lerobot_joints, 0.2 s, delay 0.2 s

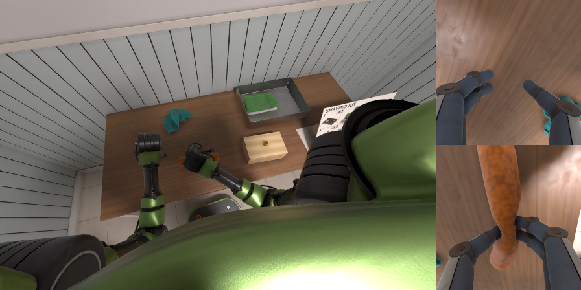R joints -44 -9 114 -32 -76 -131, 394 -7 91, 5 0 -100, -99 10 -5, 11, tips 0 -13 144, 12 15 146, -12 15 146. L joints -13 -4 116 -21 -78 -149, 480 170 127, 0 0 -100, 94 34 0, 44, tips 0 31 146, 12 -30 147, -12 -31 147. Torso joints 741. Base. Camera 91 -18 875, 41 -13 -90, -31 -95 0
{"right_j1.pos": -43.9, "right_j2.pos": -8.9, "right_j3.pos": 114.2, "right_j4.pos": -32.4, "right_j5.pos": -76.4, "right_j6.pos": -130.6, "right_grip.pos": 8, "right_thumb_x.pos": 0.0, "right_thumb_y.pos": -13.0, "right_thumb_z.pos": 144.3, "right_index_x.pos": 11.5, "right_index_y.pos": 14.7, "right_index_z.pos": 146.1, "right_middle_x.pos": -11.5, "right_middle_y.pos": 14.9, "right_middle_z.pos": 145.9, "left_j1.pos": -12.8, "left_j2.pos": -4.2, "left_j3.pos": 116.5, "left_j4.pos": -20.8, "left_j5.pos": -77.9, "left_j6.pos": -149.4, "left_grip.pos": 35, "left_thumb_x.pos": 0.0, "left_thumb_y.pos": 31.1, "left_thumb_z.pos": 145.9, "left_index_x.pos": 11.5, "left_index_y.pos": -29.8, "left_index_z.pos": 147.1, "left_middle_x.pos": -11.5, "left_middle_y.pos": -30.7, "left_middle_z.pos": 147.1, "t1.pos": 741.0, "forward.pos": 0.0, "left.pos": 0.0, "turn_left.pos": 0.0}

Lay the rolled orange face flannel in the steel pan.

{"right_j1.pos": -43.9, "right_j2.pos": -8.6, "right_j3.pos": 115.6, "right_j4.pos": -32.2, "right_j5.pos": -78.0, "right_j6.pos": -131.7, "right_grip.pos": 0, "right_thumb_x.pos": 0.0, "right_thumb_y.pos": -7.0, "right_thumb_z.pos": 142.2, "right_index_x.pos": 11.5, "right_index_y.pos": 9.8, "right_index_z.pos": 144.1, "right_middle_x.pos": -11.5, "right_middle_y.pos": 9.6, "right_middle_z.pos": 144.2, "left_j1.pos": -12.8, "left_j2.pos": -4.2, "left_j3.pos": 116.5, "left_j4.pos": -20.8, "left_j5.pos": -77.9, "left_j6.pos": -149.3, "left_grip.pos": 35, "left_thumb_x.pos": 0.0, "left_thumb_y.pos": 31.3, "left_thumb_z.pos": 145.9, "left_index_x.pos": 11.5, "left_index_y.pos": -29.4, "left_index_z.pos": 147.1, "left_middle_x.pos": -11.5, "left_middle_y.pos": -30.9, "left_middle_z.pos": 147.1, "t1.pos": 741.0, "forward.pos": -0.1, "left.pos": 0.1, "turn_left.pos": 0.0}
